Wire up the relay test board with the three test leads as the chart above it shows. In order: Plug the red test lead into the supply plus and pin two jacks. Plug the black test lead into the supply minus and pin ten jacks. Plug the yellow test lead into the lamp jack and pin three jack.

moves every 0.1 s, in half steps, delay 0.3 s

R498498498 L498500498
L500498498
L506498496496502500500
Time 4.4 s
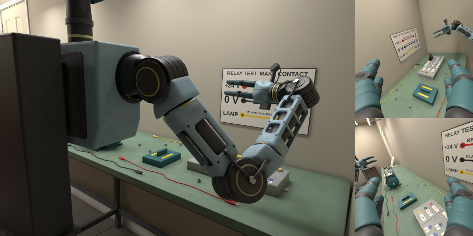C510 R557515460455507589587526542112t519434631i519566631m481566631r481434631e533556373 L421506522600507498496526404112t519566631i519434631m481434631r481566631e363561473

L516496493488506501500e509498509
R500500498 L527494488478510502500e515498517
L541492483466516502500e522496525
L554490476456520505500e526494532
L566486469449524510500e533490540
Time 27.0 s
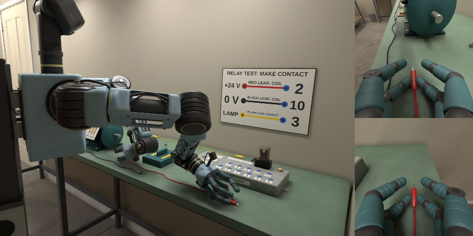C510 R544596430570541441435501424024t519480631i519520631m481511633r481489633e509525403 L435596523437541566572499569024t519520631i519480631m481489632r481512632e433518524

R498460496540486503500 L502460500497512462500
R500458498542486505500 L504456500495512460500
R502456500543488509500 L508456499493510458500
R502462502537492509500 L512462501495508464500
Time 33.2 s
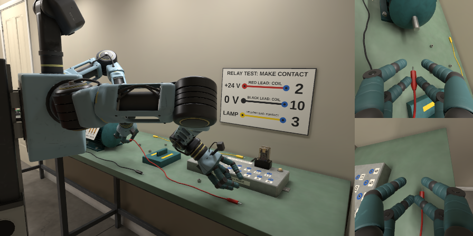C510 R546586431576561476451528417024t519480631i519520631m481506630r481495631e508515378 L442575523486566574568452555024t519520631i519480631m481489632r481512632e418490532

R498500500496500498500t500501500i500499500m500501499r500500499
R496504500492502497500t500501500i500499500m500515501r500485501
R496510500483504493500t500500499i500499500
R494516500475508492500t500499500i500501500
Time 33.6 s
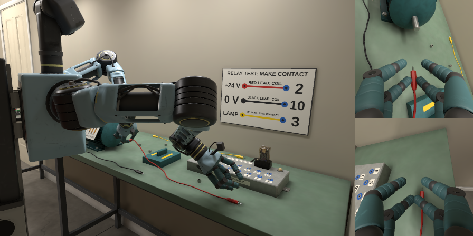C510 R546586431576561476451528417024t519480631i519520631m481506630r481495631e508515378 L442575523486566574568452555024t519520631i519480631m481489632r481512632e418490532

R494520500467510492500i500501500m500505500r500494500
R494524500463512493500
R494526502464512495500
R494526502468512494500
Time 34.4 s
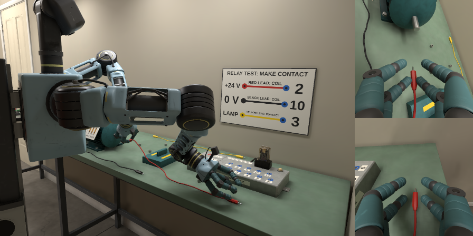C510 R546592431576545453445506417025t519479631i519520631m481520631r481480631e509521396 L442575523486566574568452555024t519520631i519480631m481489632r481512632e418490532

hold
hold
hold
hold
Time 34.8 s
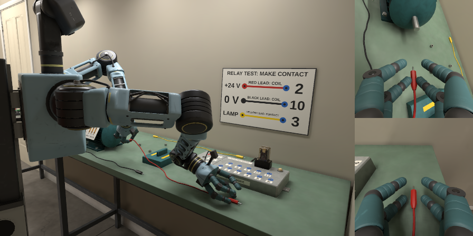C510 R545595431575541447442500418024t519480631i519520631m481520631r481480631e509524401 L442575523486566574568452555024t519520631i519480631m481489632r481512632e418490532

hold
hold
R498502500
R498504500
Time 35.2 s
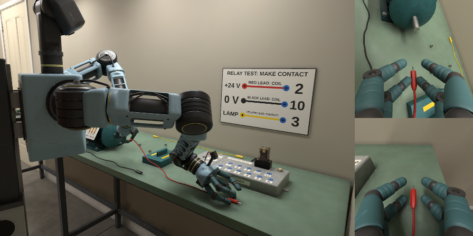C510 R545595431575541447442500418024t519480631i519520631m481520631r481480631e509524401 L442575523486566574568452555024t519520631i519480631m481489632r481512632e418490532

R498506500
R498506500
R498506500
R498498500
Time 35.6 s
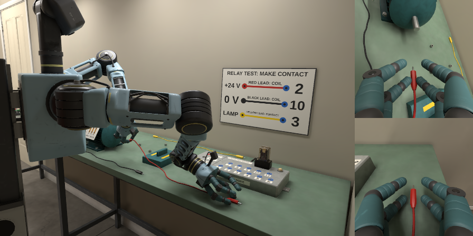C510 R545596431575541448442500418024t519480631i519520631m481520631r481480631e509525401 L442575523486566574568452555024t519520631i519480631m481489632r481512632e418490532

Rm500499500
hold
hold
R498498498r500500499
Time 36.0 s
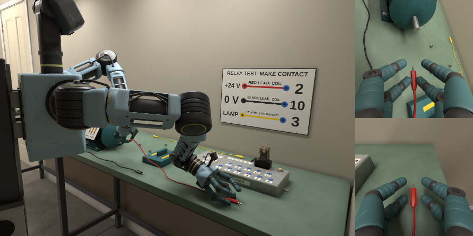C510 R545596431575541447442500418024t519480631i519520631m481520631r481480631e509525401 L442575523486566574568452555024t519520631i519480631m481489632r481512632e418490532

hold
Rm500494500r500506500
Rm500485498r500514499
Rr500514498
Rr500511498
Rm500488496r500514496
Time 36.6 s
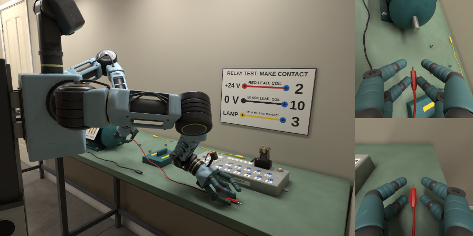C510 R545596431575541448442500418024t519480631i519520631m481519631r481481631e509525401 L442575523486566574568452555024t519520631i519480631m481489632r481512632e418490532

Rm500486495r500516495
hold
hold
Rm500485494
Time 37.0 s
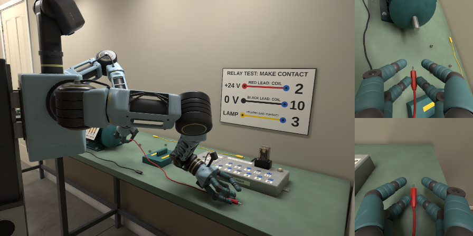C510 R545596431575541448442500418024t519480631i519520631m481512631r481488631e509525401 L442575523486566574568452555024t519520631i519480631m481489632r481512632e418490532

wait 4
R500500498
hold
hold
hold
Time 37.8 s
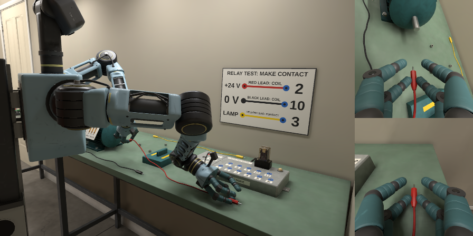C510 R545596431575541448442500418024t519480631i519520631m481512632r481489632e509525401 L442575523486566574568452555024t519520631i519480631m481489632r481512632e418490532

R500496498502498500500 L502494500500500498500
R500490498508496499500 L508488499500500494500
R500480496518494501500 L520478499499500488500
R500472496526492502500 L528470496499500480500
R500464496534490504500 L536460497496500476500
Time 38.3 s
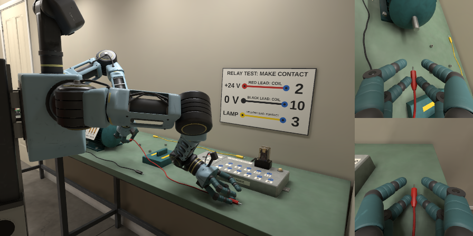C510 R546596431575541448443501418024t519480631i519520631m481512632r481489632e509525401 L442574523487566574568452555024t519520631i519480631m481489632r481512632e418490532

R500460498539488507500 L542454497496500472500
R502456498543488509500 L548450499494500470500
R502454500543488513500 L550450498494500470500
R502454504543492513500 L554456498490500471500
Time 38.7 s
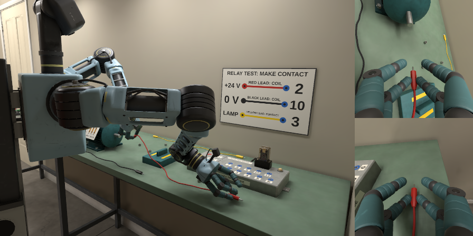C510 R546591431577552462448516416024t519480631i519520631m481512632r481489632e509519388 L449568522496569573561444556024t519520631i519480631m481489632r481512632e414486533

R505454512541494513500 L556464500490500469500
R506456522541498511500 L558478500488500469500
R506454532543500511500 L560490500486498469500
R507454538545504513500 L564498499482498469500
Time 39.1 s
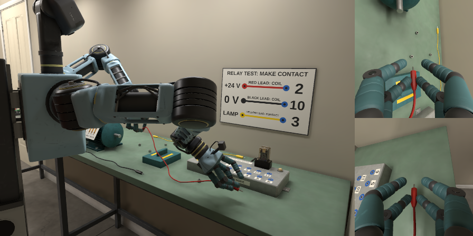C510 R546584431574564480451532419024t519480631i519520631m481512632r481489632e507515376 L458561522506572570551438559024t519520631i519480631m481489632r481512632e411483534

R509454539543506515500 L566502499480498469500
R509454541541508517500 L568504499480496469500
R509452543541510519500e496486494 L570504499478496470500
R509452547540512521500 L572504497476496472500
